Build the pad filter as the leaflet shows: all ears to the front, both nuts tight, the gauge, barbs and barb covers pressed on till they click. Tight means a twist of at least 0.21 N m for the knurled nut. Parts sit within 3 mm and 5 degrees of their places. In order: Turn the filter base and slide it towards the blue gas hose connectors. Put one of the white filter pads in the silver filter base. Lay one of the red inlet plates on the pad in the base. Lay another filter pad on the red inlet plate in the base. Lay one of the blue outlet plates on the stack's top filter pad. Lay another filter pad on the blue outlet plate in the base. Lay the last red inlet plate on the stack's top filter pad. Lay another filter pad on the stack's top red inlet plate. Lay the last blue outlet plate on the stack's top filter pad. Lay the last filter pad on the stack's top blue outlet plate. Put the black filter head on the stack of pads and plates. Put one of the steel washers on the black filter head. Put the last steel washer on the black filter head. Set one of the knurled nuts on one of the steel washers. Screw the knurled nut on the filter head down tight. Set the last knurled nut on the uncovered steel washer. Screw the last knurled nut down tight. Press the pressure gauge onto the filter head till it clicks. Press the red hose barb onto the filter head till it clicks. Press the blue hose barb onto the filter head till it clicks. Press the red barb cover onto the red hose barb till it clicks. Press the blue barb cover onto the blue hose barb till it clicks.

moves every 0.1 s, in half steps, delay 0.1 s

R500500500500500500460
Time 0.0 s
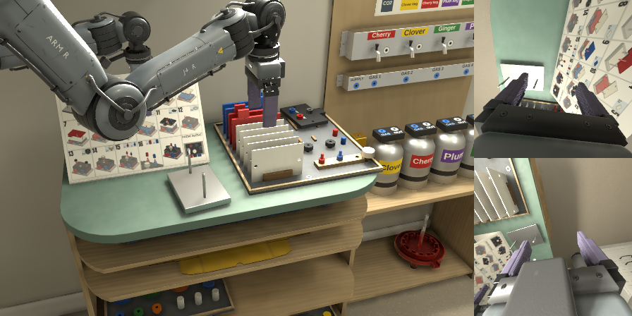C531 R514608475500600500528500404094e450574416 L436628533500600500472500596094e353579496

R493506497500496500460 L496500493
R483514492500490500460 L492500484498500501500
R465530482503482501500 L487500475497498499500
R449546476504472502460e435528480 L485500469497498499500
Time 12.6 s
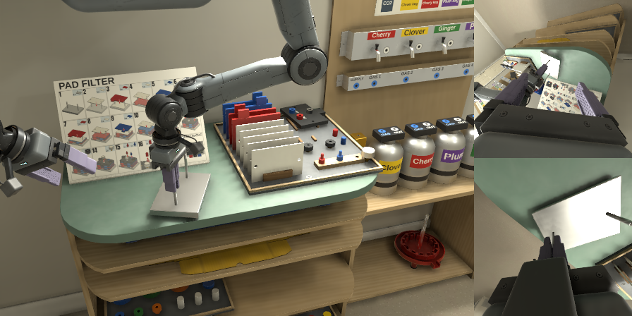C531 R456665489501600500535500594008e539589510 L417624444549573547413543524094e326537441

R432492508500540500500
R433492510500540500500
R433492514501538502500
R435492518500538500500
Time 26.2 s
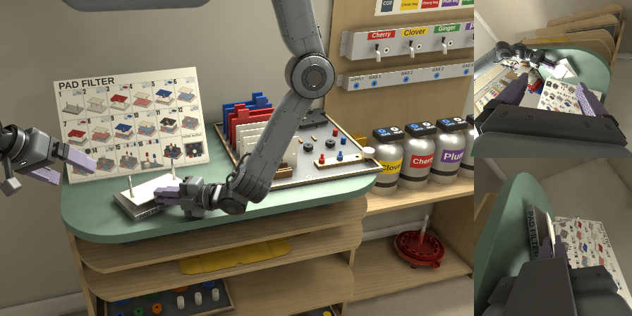C531 R447672492405515528489402514011e541587486 L417624444549573547413543524094e326537441

R534456490486504493519
R529436498475506487500e595458530
R531436518470508483500
R534450542468510483500
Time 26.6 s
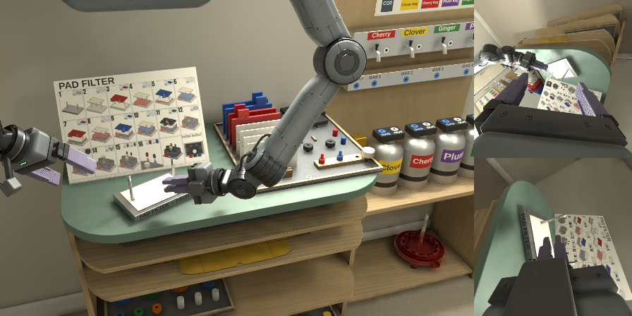C531 R455661490408526528482406528011e557581489 L417625444549573547413543524094e326537441

R536462560466508484500
R538468571469508484500
R540472574469508484500
R541474571469508484500
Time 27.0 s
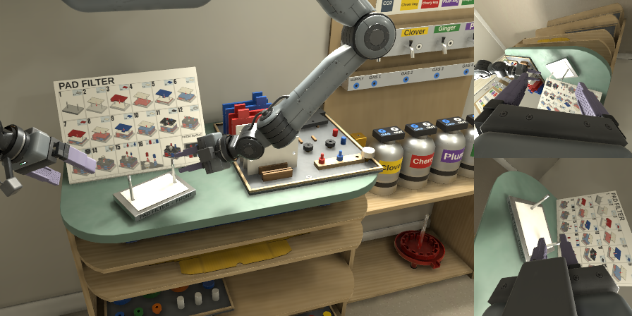C531 R463653504414545526473419552030e573569498 L417624444549573547413543524094e326537441

R542474573468508483500
R542474573468510483500
R542472573468510483500
R541472571468508483500
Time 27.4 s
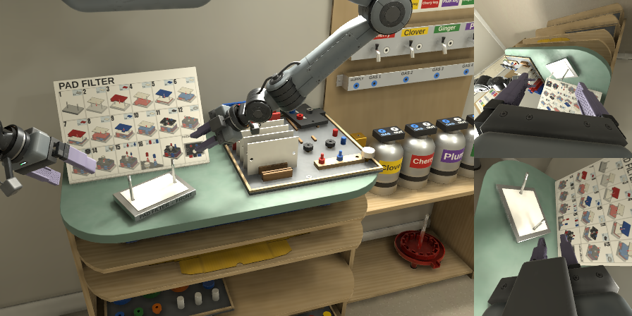C531 R473647520423561518468438572030e583557507 L417624444549573547413543524094e326537441

R542472573468508483500
R544474572468508483500
R546478575468508483500
R549482580468508483500
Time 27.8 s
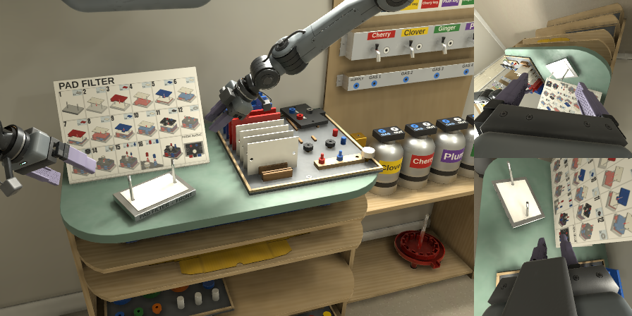C531 R482641536433574506467462586030e589546517 L417624444549573547413543524094e326537441

R552490585469508484500
R554502589470508486500
R554512589474506488500
R553520587478504488500
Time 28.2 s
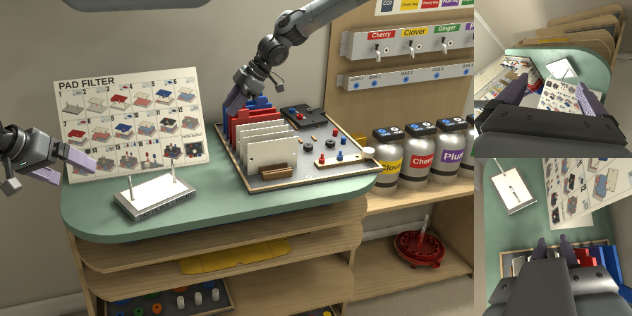C531 R494640555441581493470487594030e589542526 L417624444549573547413543524094e326537441

R544520572482504490500e476512544
R530514550487504494500
R518510529
R506504510499500498500
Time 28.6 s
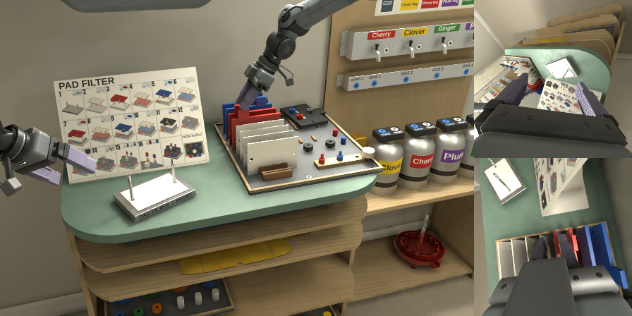C531 R503643568446583485472500596030e584544534 L417624444549573547413543524094e326537441

hold
R498500501
hold
hold
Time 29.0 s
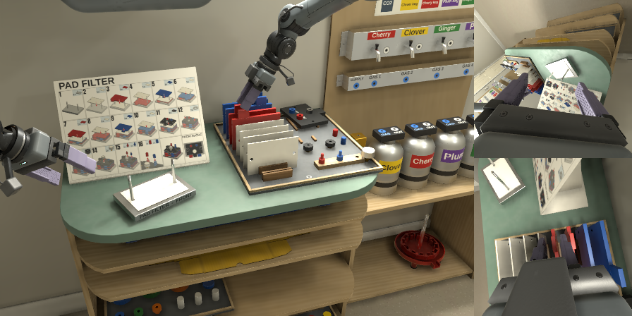C531 R503644569446583485472500596030e583544535 L417624444549573547413543524094e326537441

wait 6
R500516500
R500530500
R499534498
R500532500
